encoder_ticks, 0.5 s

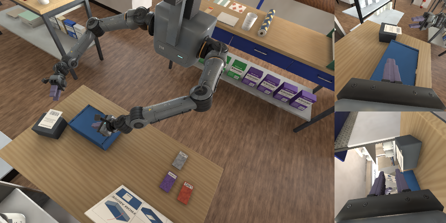R joints 46 64 -71 68 15 40 -14, 661 -424 125, 77 64 -6, -4 -4 -100, 30. L joints 91 16 -107 66 -20 23 -96, 675 -82 162, 24 -78 -58, -96 -30 0, 0. Torso joints 356. Base. Camera 853 360 944, -51 -20 -84, -53 84 12
2570,2777,1241,2820,2219,2501,1886,30,3086,2230,826,2797,1824,2305,951,0,356,0,0,2048

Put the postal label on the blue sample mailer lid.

2566,2742,1240,2781,2222,2510,1876,30,3086,2230,825,2797,1823,2305,951,0,356,0,0,2048
